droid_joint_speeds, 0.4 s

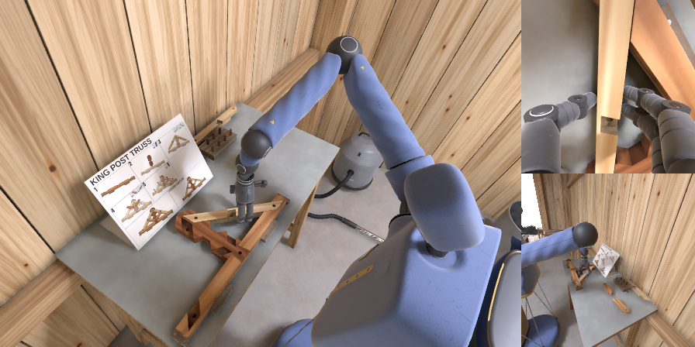R joints 117 24 -114 123 -65 14 44, 603 -28 33, 0 2 -100, -80 60 1, 37, tips 0 -29 176, 15 30 178, -15 30 178. Torso joints 647. Base. Camera 191 523 1024, 36 -56 -74, -78 -62 10

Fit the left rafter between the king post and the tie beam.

[0.00, 0.00, 0.00, 0.00, 0.00, 0.00, 0.00, 0.71, 0.000, -0.007, 0.000, 0.000, 0.002, 0.000, 0.000, 0.002, 0.000, 0.000, 0.000, 0.000, 0.000]
